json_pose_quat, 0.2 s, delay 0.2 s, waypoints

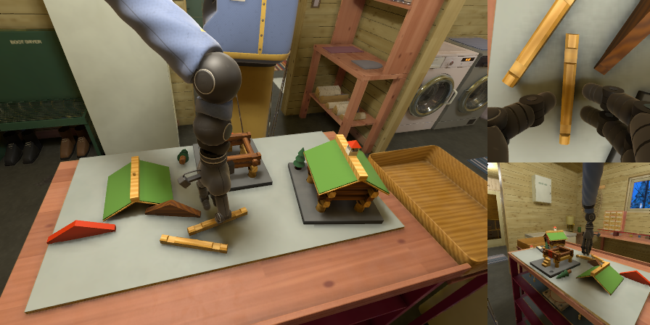R 871 -67 79, 0 0 -100, -88 -48 1, 30, tips 0 -27 177, 15 25 178, -15 26 179. Base. Camera 1296 -7 617, -76 1 -65, -2 100 5
{"arm": {"position": [0.871, -0.067, 0.079], "rotation": [0.003, 0.859, -0.512, -0.001], "gripper": 0.030, "thumb": [0.000, -0.027, 0.177], "index": [0.015, 0.025, 0.178], "middle": [-0.015, 0.026, 0.179]}, "base": [0.000, 0.000, 0.000]}

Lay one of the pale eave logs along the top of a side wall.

{"arm": {"position": [0.871, -0.067, 0.062], "rotation": [0.000, 0.857, -0.515, -0.001], "middle": [-0.015, 0.026, 0.178]}, "base": [0.000, 0.001, 0.000]}
